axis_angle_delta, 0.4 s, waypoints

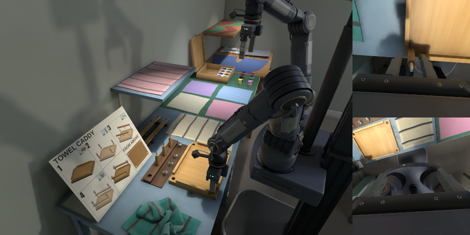R 309 -6 517, 0 0 -100, 0 -100 0, 110. L 240 372 74, 0 0 -100, 17 -99 0, 40. Base. Camera 30 962 794, 47 -70 -54, -83 -56 0

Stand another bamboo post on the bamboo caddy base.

right position: 0.0 0.0 0.0; rotation: 0.73 -0.68 0.03 0.1
left position: 0.0 -0.1 4.6; rotation: 0.52 -0.29 -0.81 0.3
